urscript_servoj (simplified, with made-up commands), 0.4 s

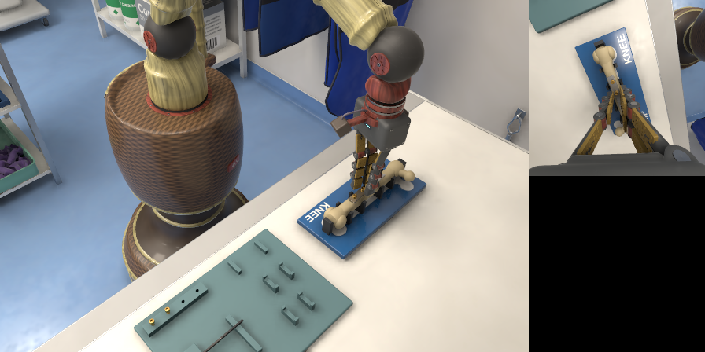R joints 17 17 21 79 0 63 -73, 632 -188 78, 1 0 -100, -82 57 -1, 13. Torso joints 46. Base. Camera 757 -825 730, -34 61 -72, 88 48 0
servoj([0.3037, 0.2972, 0.3639, 1.3770, -0.0016, 1.0926, -1.2692])
rq_move(230)
set_torso([0.046])
set_base([0.000, 0.000, 0.0000])

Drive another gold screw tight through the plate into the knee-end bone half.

servoj([0.3039, 0.2847, 0.3693, 1.3904, -0.0043, 1.0855, -2.0285])
rq_move(255)
